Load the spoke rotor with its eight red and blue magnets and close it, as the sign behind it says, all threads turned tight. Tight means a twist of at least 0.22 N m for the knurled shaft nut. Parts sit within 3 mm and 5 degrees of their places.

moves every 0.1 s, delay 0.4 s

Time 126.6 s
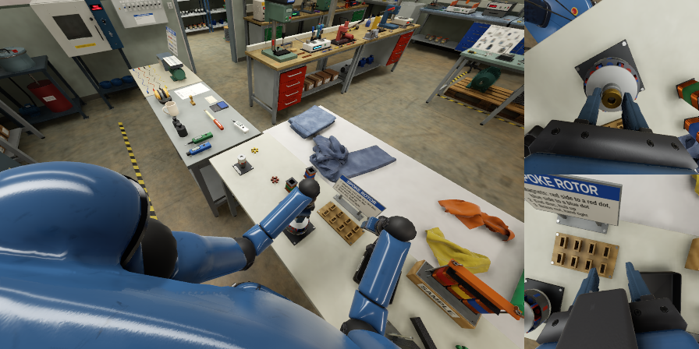C551 R617682321521591535585500448050e565654236 L544690339500600500481500598039e485648289

L500499500500442500500
L500499500500443500500
L500500500500443500500
L499500500500443500500
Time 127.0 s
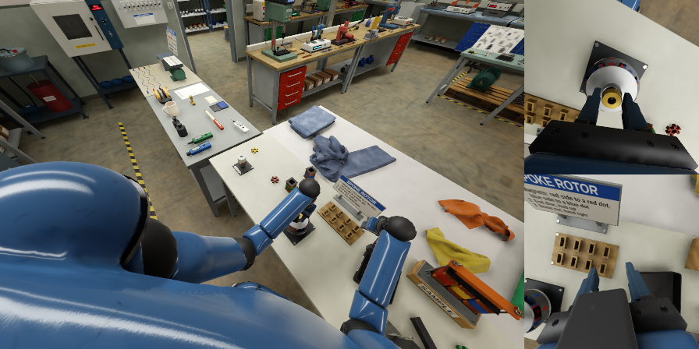C551 R617682321521591535585500448050e565654236 L544690339500600500408500539039e485648289

L499500500500442500500
L500500500500442500500
L500500500501442500500
L500499499501443500500
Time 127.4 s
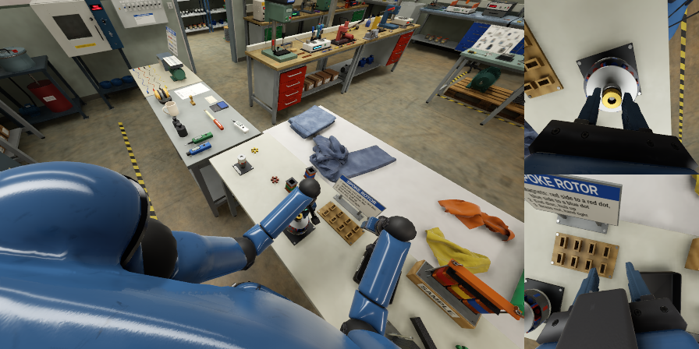C551 R617682321521591535585500448050e565654236 L544690339500600500411500455039e485648289

L500499499500443499500
L500500500500444499500
L500500500500447500461
L500500500500461500500
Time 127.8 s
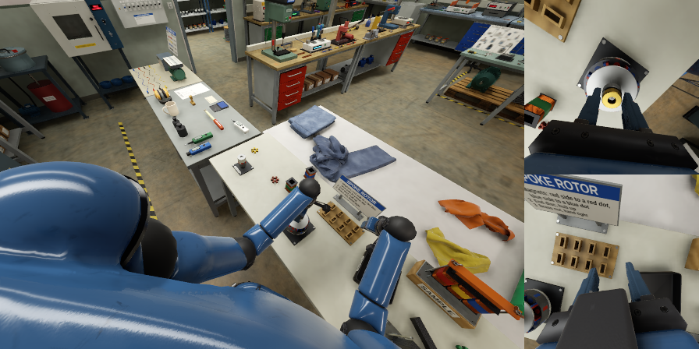C551 R617682321521591535585500448050e565654236 L544690339500600500478500403039e485648289

L500500500500477500500
L500500500500489500500
L500499500500498500500
L500499500500507500500
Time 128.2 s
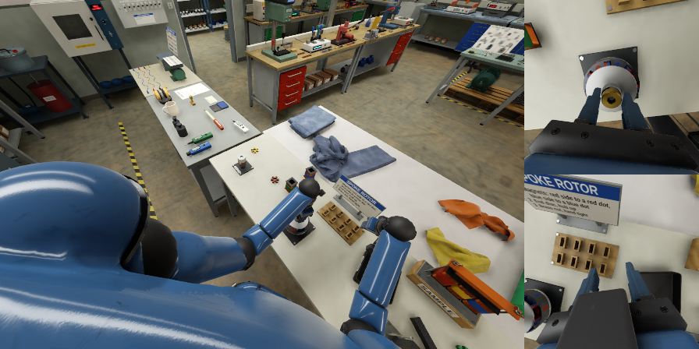C551 R617682321521591535585500448050e565654236 L544690339500600500544500410039e485648289

L500499500500516500500
L500499500500532500500
L500499500500548500500
L500499500500555500500
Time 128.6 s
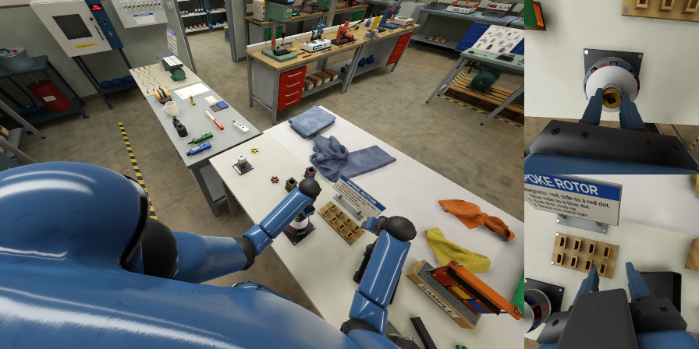C551 R617682321521591535585500448050e565654236 L544690339500600500545500411031e485648289

L500499500500557500500
L500499500500557500500
L500499500500557500500
L500499500500557500500
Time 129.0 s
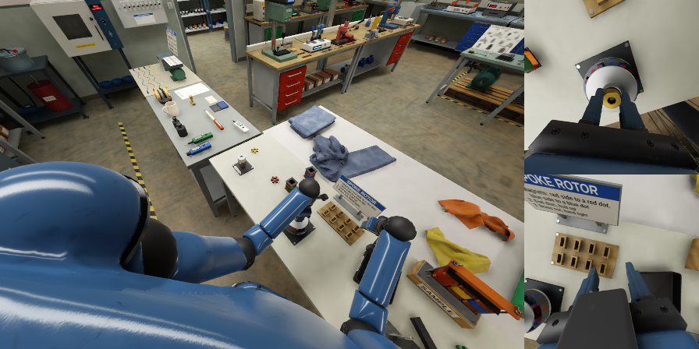C551 R617682321521591535585500448050e565654236 L544690339500600500472500404031e485648289

L500499500500558500500
L500499500500558500500
L500499500500557500500
L500499500500557500500
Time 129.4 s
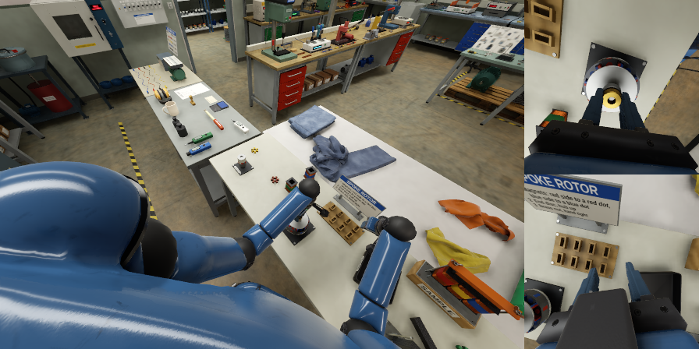C551 R617682321521591535585500448050e565654236 L544690339500600500413500450031e485648289

L500499500500558500500
L500499500500558500500
L500499500500557500500
L500499500500557500500
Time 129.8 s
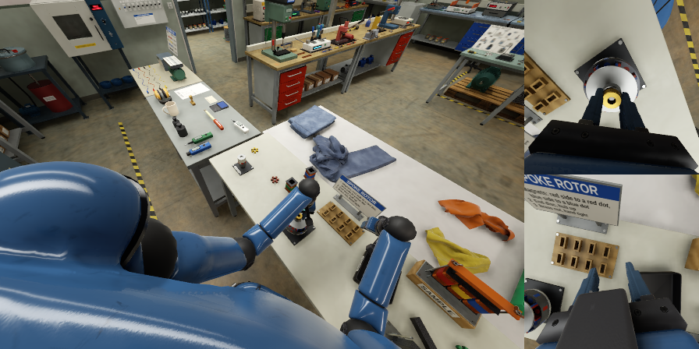C551 R617682321521591535585500448050e565654236 L544690339500600500410500544031e485648289

L500499500500558500500
L500499500500558500500
L500499500500557500500
L500499500500557500500
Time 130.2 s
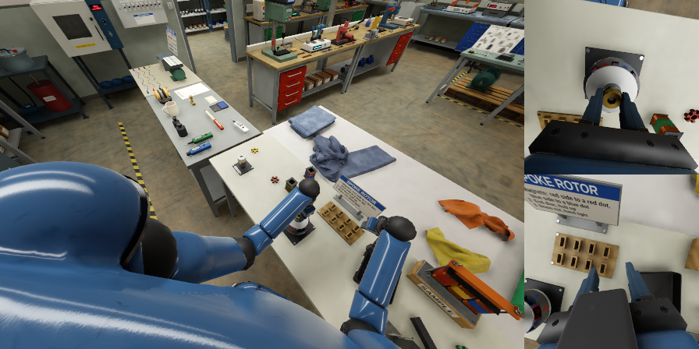C551 R617682321521591535585500448050e565654236 L544690339500600500466500594031e485648289

L500499500500558500500
L500499500500558500500
L500499500500558500500
L500499500500557500500
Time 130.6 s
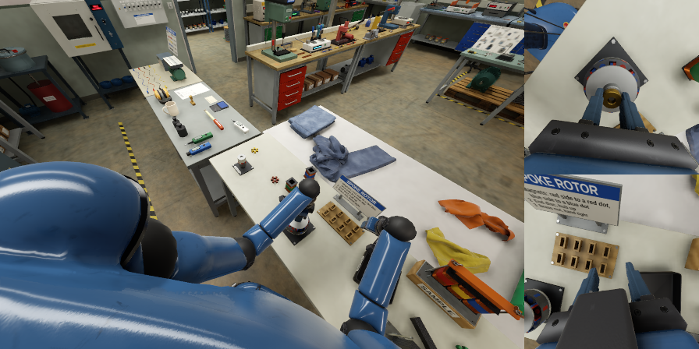C551 R617682321521591535585500448050e565654236 L544690339500600500550500586031e485648289

L500499500500557500500
L500499500500556500500
L500499500500553500500
L500499500500539500500
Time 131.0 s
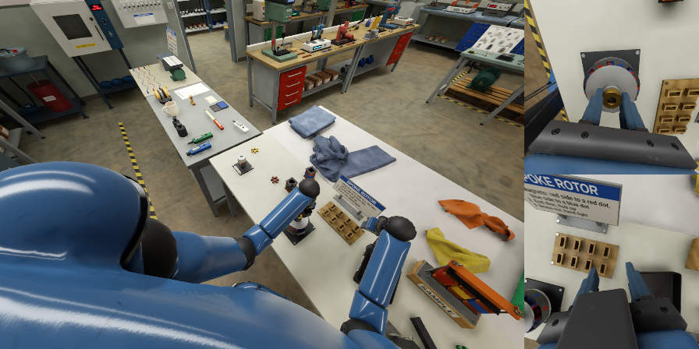C551 R617682321521591535585500448050e565654236 L544690339500600500599500517031e485648289

L500499500500523500500
L500499500500511500500
hold
hold
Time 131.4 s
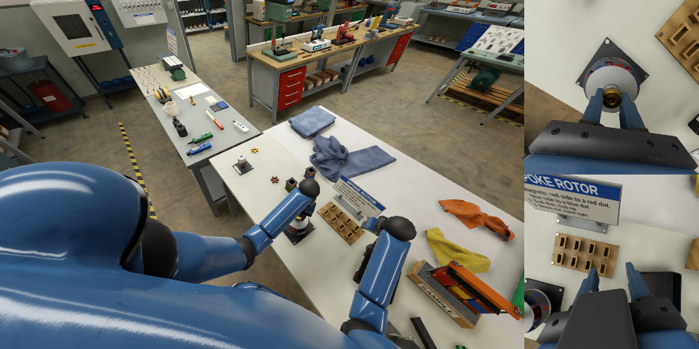C551 R617682321521591535585500448050e565654236 L544690339500600500584500445031e485648289

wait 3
L500498500
hold
hold
L500498500500500500510
L500498500500500500507
hold
hold
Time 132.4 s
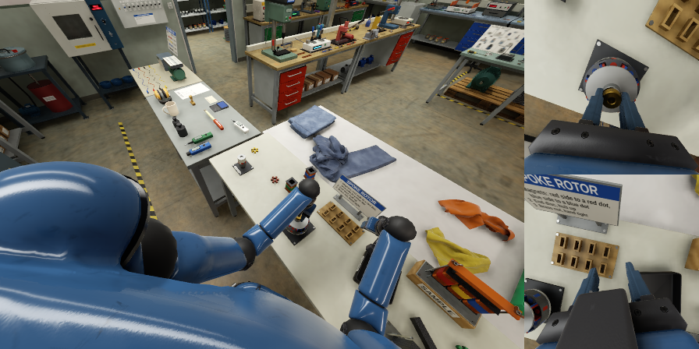C551 R617682321521591535585500448050e565654236 L544690339500600500578500438031e485648289

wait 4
L499500499500496500500
L499500499500490500500
L500500500500476500500
L500500500500459500500
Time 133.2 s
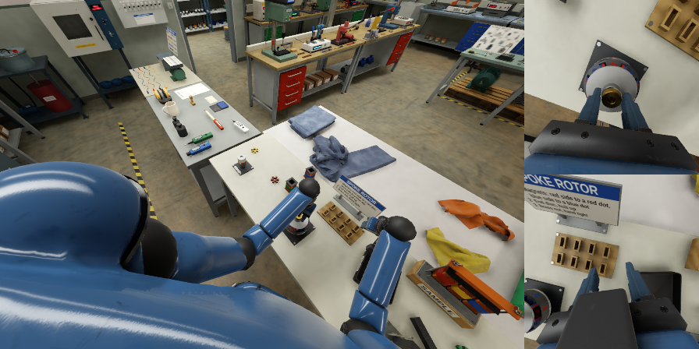C551 R617682321521591535585500448050e565654236 L544690339500600500578500438038e485648289

L500499500500448500500
L500499500500444500500
L500500500500443500500
L500500500500443500500
